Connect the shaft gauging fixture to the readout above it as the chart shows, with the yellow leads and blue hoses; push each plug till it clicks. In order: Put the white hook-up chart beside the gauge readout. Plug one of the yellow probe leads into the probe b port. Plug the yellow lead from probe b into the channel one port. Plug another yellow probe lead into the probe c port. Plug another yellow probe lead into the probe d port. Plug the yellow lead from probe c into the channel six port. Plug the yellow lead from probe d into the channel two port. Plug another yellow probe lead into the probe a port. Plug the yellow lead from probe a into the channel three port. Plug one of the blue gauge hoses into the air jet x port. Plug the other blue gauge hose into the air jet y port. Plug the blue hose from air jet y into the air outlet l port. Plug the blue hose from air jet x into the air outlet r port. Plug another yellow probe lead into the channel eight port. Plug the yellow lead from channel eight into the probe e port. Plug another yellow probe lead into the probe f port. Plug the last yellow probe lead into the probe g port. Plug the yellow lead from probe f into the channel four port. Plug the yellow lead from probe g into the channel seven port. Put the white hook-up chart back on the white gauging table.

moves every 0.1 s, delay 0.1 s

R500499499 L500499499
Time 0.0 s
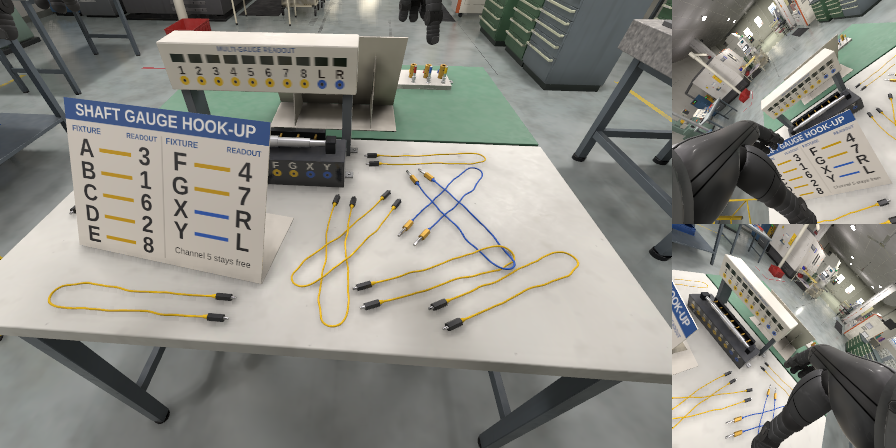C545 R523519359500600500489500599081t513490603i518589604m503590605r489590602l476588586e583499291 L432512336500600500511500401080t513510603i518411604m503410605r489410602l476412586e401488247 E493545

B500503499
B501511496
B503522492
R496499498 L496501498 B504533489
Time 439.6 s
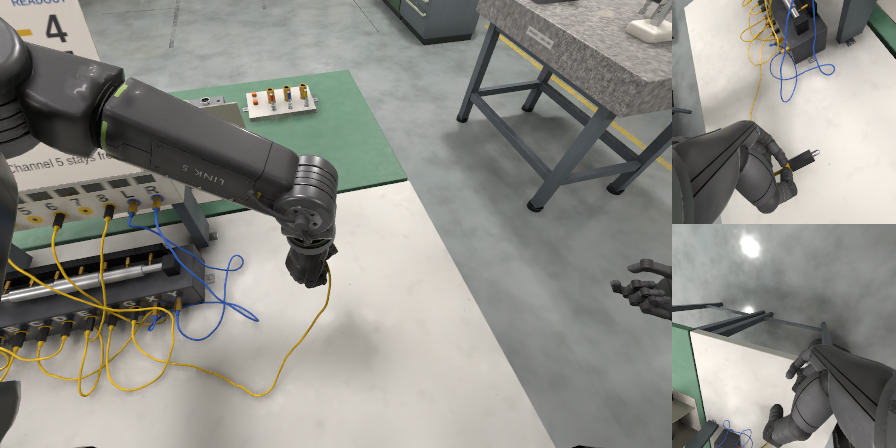C552 R608605310408516536517598501023t514515590i514564592m506537563r492534555l482533550e626533233 L496610317554576536565435539000t514470591i516457591m505462553r491464547l482465543e425526310 E500553

L517495479513505487500
L512498489511504489500
L507499496508503493500
Lt502489494i502509494
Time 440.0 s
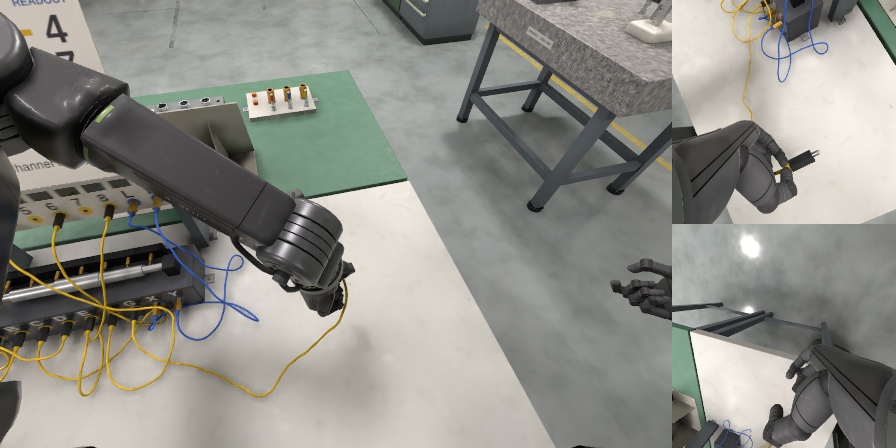C552 R608605310408516536517598501023t514515590i514564592m506537563r492534555l482533550e625533233 L502608311566562542557422525000t514470591i516457591m505462553r491464547l482465543e426528311 E500553

L501499499502501498500t501493497i501506497
hold
hold
hold
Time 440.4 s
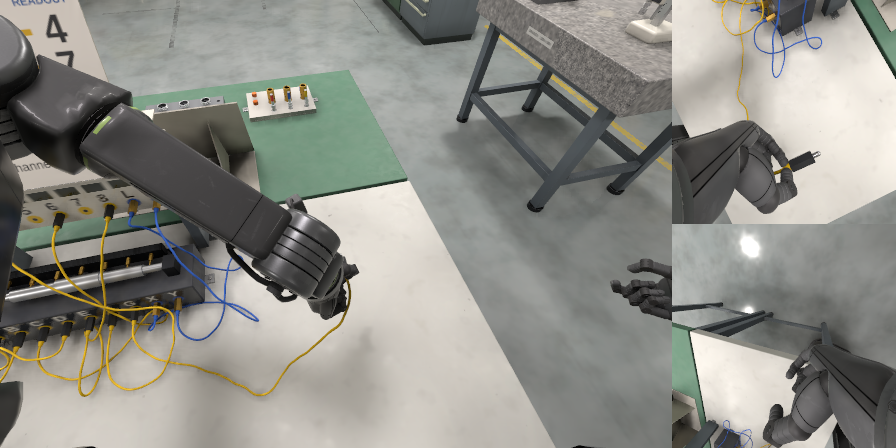C552 R608605310408516536517598501023t514515590i514564592m506537563r492534555l482533550e626533233 L503608311568559543556420523000t514471591i516457592m505462553r491464547l482465543e426528311 E500553

hold
B499505502
B497514506
B494526510
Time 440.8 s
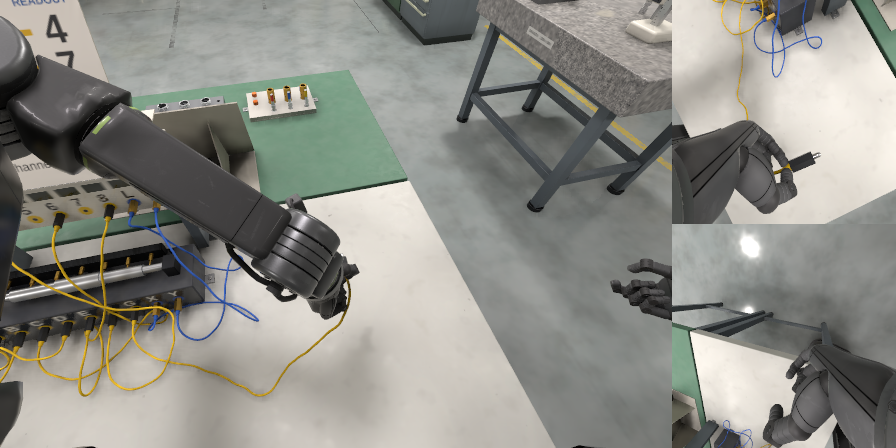C552 R607606310408515536517599501023t514515590i514564592m506537563r492534555l482533550e623533233 L503608311568560543556420523000t514471591i516457592m505462553r491464547l482465543e423528310 E500553

B492536514
B490545517
B488553521
B487560524
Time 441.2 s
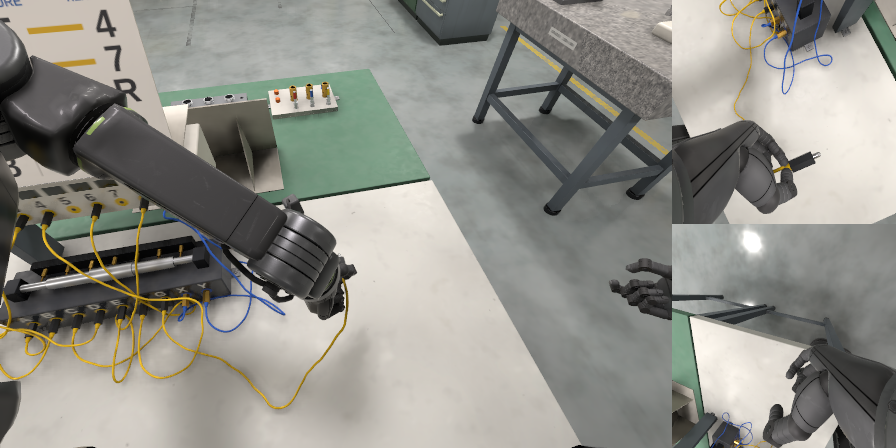C552 R607605310408516536517598501023t514515590i514564592m506537563r492534555l482533550e622532233 L502608311568559543555420523000t514471591i516457592m505462553r491464547l482465543e421528309 E500553

B486564526
B485567526
B484569527
B484570527
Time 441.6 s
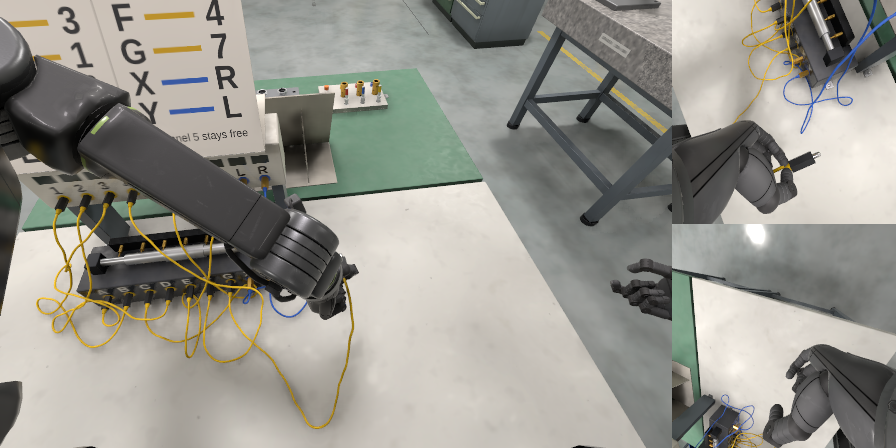C552 R607605310408516536517598501023t514515590i514564592m506537563r492534555l482533550e621532233 L503608310568560543556420523000t514471591i516457592m505462553r491464547l482465543e421528309 E500553

B484568527
B485564526
B486558523
B488551520
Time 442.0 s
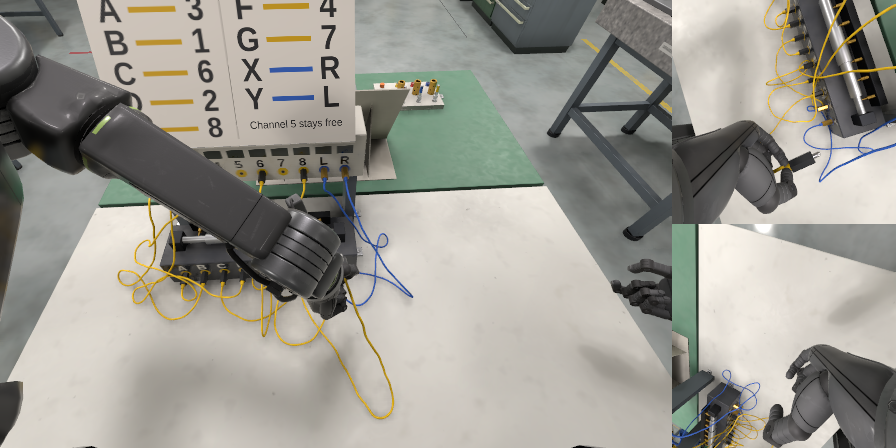C552 R608605310408516536518598501023t514515590i514564592m506537563r492534555l482533550e624533233 L504608311568559543555420523000t514471591i516457592m505462553r491464547l482465543e424528310 E500553

B491543517
B493534514
B495524510
B497513505
